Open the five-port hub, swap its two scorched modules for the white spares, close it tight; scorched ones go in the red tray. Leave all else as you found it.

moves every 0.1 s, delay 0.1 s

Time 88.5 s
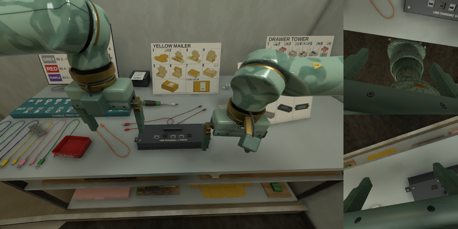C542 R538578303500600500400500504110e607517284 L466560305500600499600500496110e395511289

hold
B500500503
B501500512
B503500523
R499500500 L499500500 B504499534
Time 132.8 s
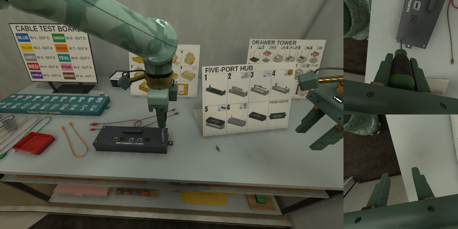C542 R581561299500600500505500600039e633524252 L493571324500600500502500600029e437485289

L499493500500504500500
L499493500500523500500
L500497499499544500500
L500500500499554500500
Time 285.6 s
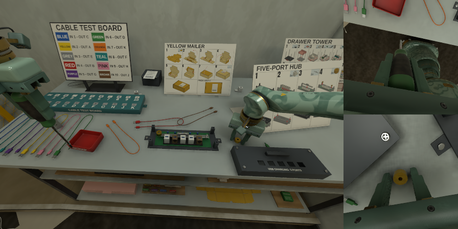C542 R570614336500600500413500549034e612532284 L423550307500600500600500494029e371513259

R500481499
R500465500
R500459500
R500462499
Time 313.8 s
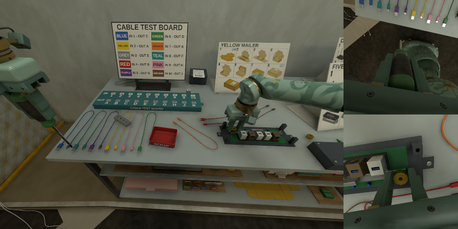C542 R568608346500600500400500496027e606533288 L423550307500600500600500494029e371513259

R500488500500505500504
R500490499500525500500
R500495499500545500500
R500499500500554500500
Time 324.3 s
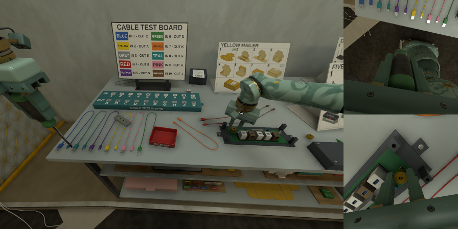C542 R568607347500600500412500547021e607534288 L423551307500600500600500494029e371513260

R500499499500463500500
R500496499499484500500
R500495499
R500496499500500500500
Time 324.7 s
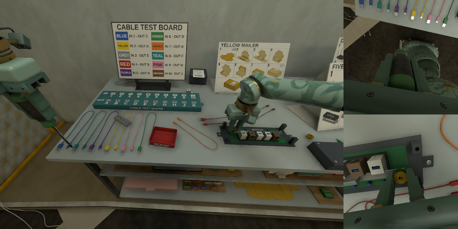C542 R568607347500600500400500496021e606533288 L423551307500600500600500494029e371513259

hold
R500499499
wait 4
R500499498
hold
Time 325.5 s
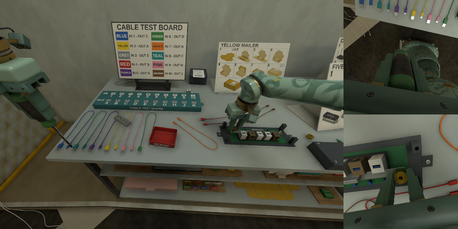C542 R568606347500600500400500496021e607532288 L423551307500600500600500494029e371513259

hold
R500497498
R500489498
R499480496500502500500
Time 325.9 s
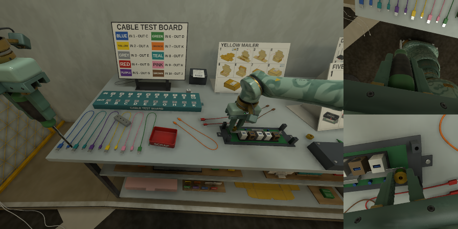C542 R568605346500600500400500496021e607532288 L423551307500600500600500494029e371513259

R497477482500514500500
R495480465500527500500
R494488456500533500500e524498478
R493497452500534500500e522505479
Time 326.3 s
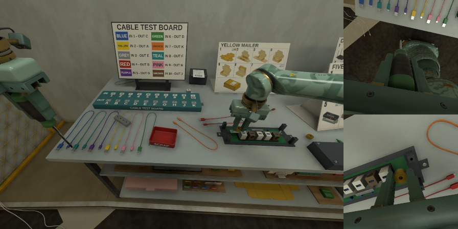C542 R566597336500600501403500523021e612528283 L423551307500600500600500494029e371513259

R494508454499534500500
R494516460499532501500
R496522475500520501500
R499523492500506500500
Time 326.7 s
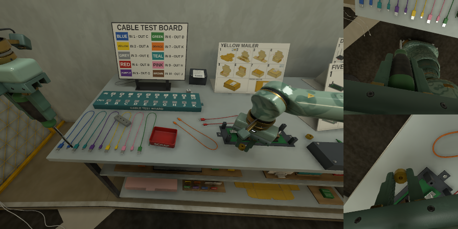C542 R564602318500600500425500566021e620532276 L423551307500600500600500494029e371514260

R500524499
R500523500500500500500
R500518499
R500512499
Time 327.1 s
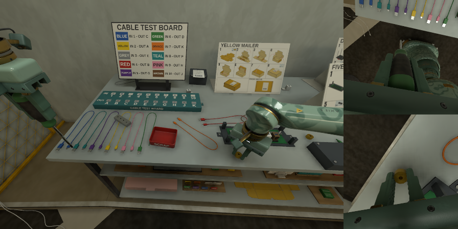C542 R564612317500600500426500568021e620537276 L423551307500600500600500494029e371514260

hold
R500503499
hold
hold
R500503499500500500513
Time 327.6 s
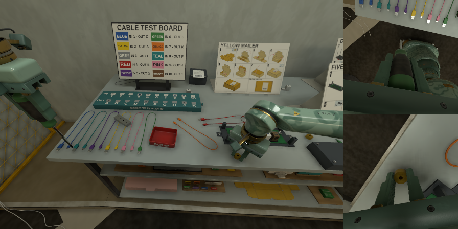C542 R564614317500600500426500568021e620539276 L424551307500600500600500494029e371514260

hold
hold
hold
R500492500
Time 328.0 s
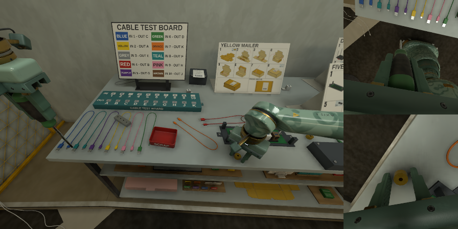C542 R564615317500600500426500568034e620539276 L423551307500600500600500494029e371514260

R500481500
R500474499
R500472500
R505475504500512500509
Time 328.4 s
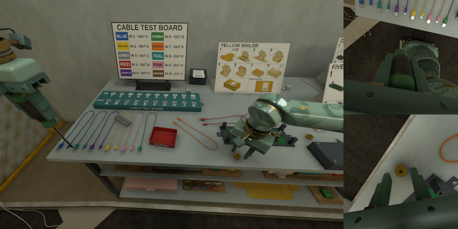C542 R564606317500600501426500568034e621536275 L423551307500600500600500494029e371514260

R512480511500534500500
R519486517499548500509
R522491521500552500500
R523496522500553500510
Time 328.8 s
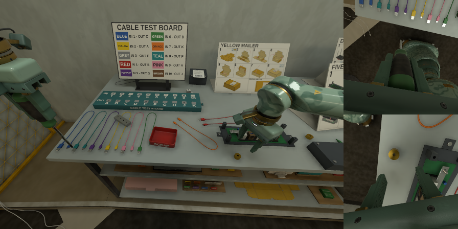C542 R570598323500600500472500596052e622533274 L423551307500600500600500494029e371514260

R524498521500552500500
R524498522500552499500
R524499522500552499500
R523500522501552499500
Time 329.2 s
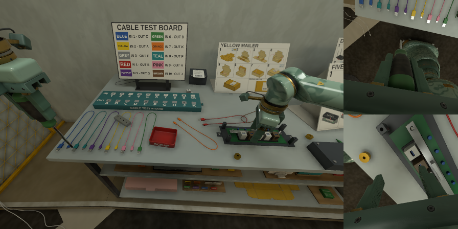C542 R580597333499600499551501586062e622535274 L423551307500600500600500494029e371514260

R523500522501552499500
R523502521500552499500
R524505521500553499500
R518504516501540499500
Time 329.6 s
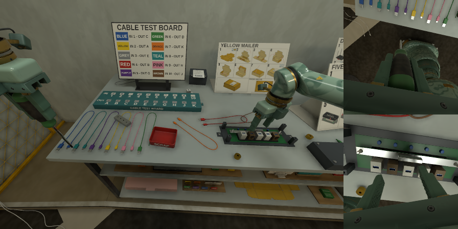C542 R591598343499600499598501522062e620538277 L423551307500600500600500494029e371514260

R508502506501518499500
R501500501
hold
hold
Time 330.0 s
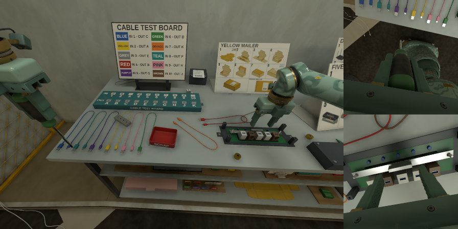C542 R594599346499600499600501495062e618540278 L423551307500600500600500494029e371514260

hold
R500515500
R499529501501500501500
R499525501
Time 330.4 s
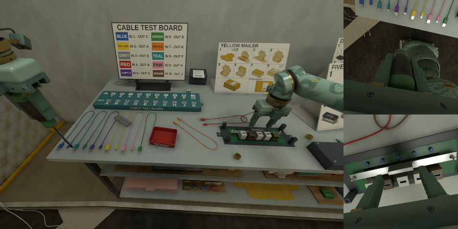C542 R594604346499600500600501496062e618541278 L424551307500600500600500494029e371514260

R500514500501500500500
R500506499
hold
hold
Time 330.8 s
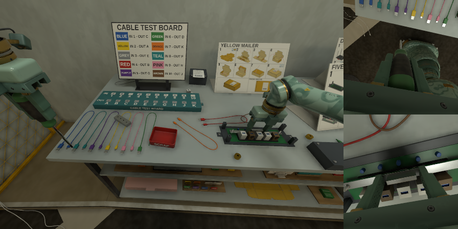C542 R594610346499600501600501496062e618545278 L423551307500600500600500494029e371514260

R500499500500500500460
R500499500500500500460
R500499499500500500460
R500499499500500500490
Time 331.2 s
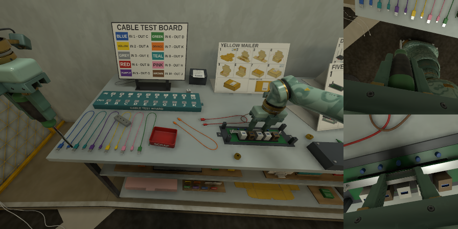C542 R594610346499600500600501496049e617545278 L423551307500600500600500494029e371514260

R500499500500500500490
R500494500500500500490
R500489499
R500491499
hold
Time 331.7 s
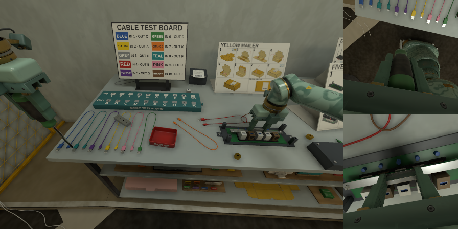C542 R594608346499600500600501496049e618544278 L423551307500600500600500494029e371514260

hold
hold
hold
R500487500
R502475497
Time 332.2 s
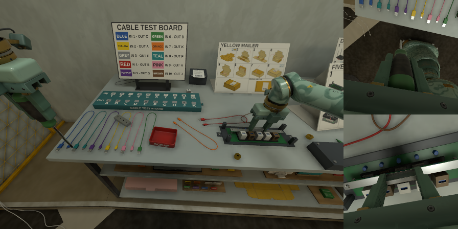C542 R594607346499600500600501496049e618543278 L423551307500600500600500494029e371514260

R507474483
R514479468
R518488460
R519498457499500500500
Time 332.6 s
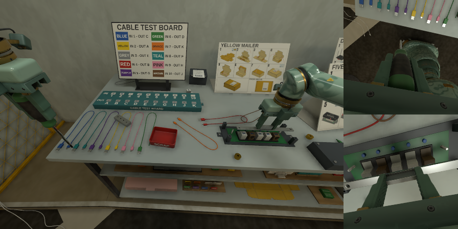C542 R597597339499600501600501496049e624539271 L424551307500600500600500494029e371514260

R518508458
R516517462
R510522477
R503524492
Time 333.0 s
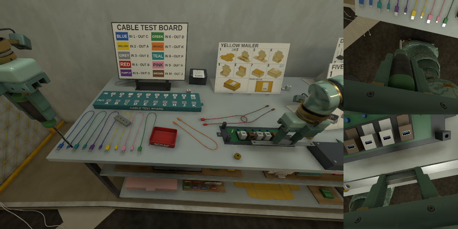C542 R605600322500600501600500496049e633539255 L423551307500600500600500494029e371514260

R500524499
R499523500
R500518499
R500511499
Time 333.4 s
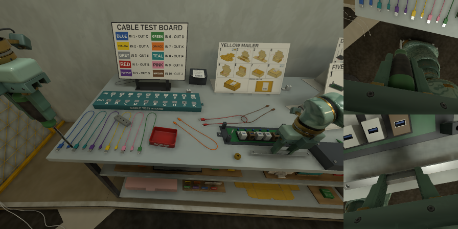C542 R606611320500600500600500496049e633543254 L423551307500600500600500494029e371514259

R500505500
hold
hold
hold
R500501500500500499513
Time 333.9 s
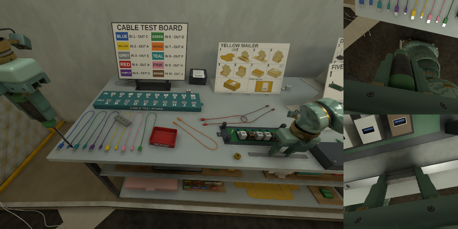C542 R606614320499600500600501496049e633544255 L424551307500600500600500494029e371514260

hold
hold
R500499499500500500500
R500493499
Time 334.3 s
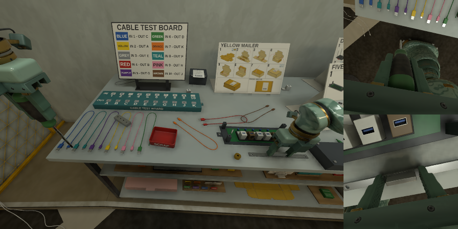C542 R606614320500600500600500496062e633544255 L423551307500600500600500494029e371514260

R500483500
R500476500e501489500
R500474499
R502476503500512500489
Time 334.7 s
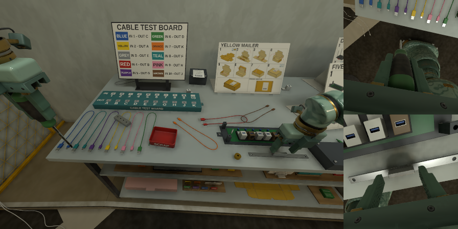C542 R606606320500600500600500496062e633541254 L423551307500600500600500494029e371513260

R503480511500532500500
R504486517500546500486
R505493521500551500500
R506498523500551500500
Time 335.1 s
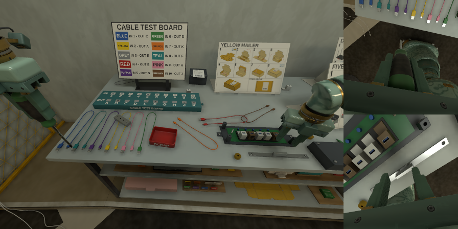C542 R607598326500600500584501446040e632539256 L423550307500600500600500494029e371513260

R507500524501551500500
R506503523501550500500
R505508520500550500500
R504508514500539500500
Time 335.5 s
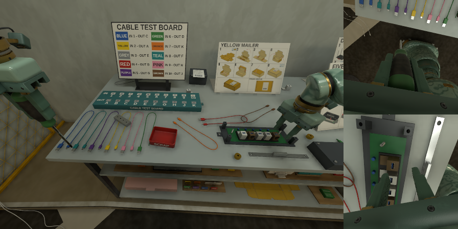C542 R610599336499600500522501402040e628541264 L423550307500600500600500494029e371513260

R502504506501518500500
hold
hold
R500499500
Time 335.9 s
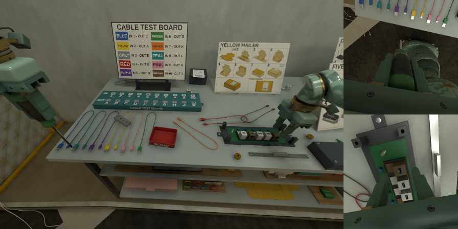C542 R610601339499600501496501400040e626544268 L423550307500600500600500494029e371513260

R500506500500500499500
R500517500
R500521500
R500516500
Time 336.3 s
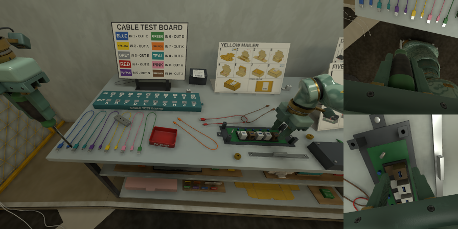C542 R611606339500600501496501400040e626545268 L423550307500600500600500494029e371513260

R500509500
R500503499
hold
hold
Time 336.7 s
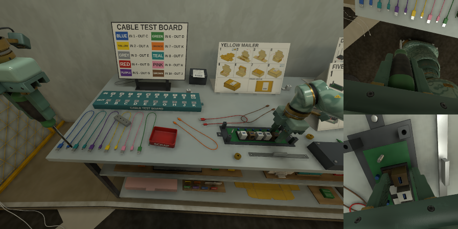C542 R611610339500600501496501400040e625547268 L423550307500600500600500494029e371513259

R500500500500500500460
hold
hold
hold
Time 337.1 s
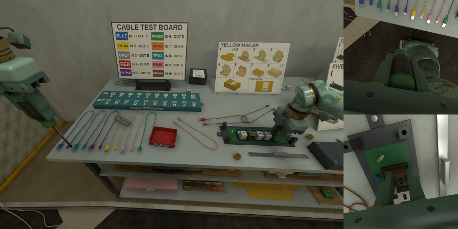C542 R611610339500600501496501400023e625547268 L423550307500600500600500494029e371513260

R500498499
R500493499
R500488499
R500490500
R500496500
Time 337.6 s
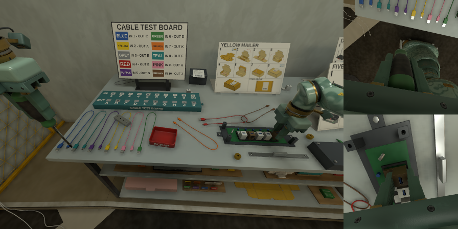C542 R611606339500600501496501400023e625546268 L423550307500600500600500494029e371513260

hold
hold
R500484499e501490501
R496471499
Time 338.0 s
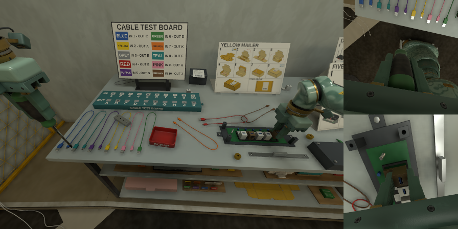C542 R611605339500600501496501400023e625546268 L423550307500600500600500494029e371513259

R476473500500501500500
R456482500
R446489500499502500500
R443493499
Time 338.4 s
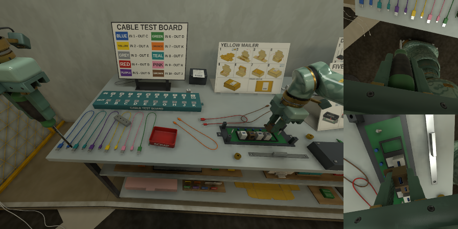C542 R597595339500600501495501400023e624541270 L423550307500600500600500494029e371513259

R442497499500502500500
R442498499500502500500
R442498499500502501500
R442499499500502501500
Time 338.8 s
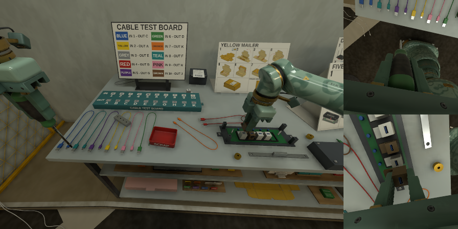C542 R572594338501600500492500400023e616542280 L423550307500600500600500494029e371513260

R441500499500502501500
R442500499500502500500
R443499499
R443499499501501501500
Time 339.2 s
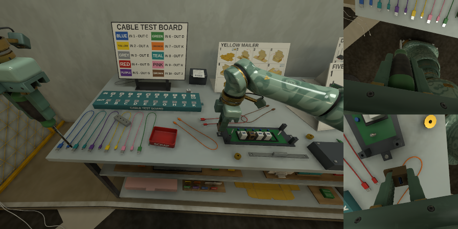C542 R546594338500600500488500401023e603544291 L423550307500600500600500494029e371513259

R443500499501502501500
R443501499500502500500
R443502499500502500500
R443504499501502501500
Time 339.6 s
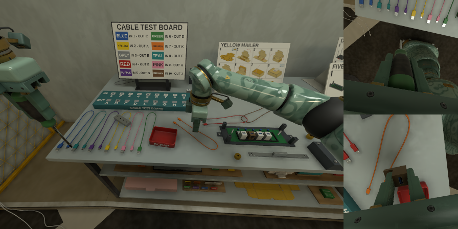C542 R520594338501600499486500401023e584545300 L423550307500600500600500494029e371513259

R444508499501502501500
R450510499
R469507499
R491502500
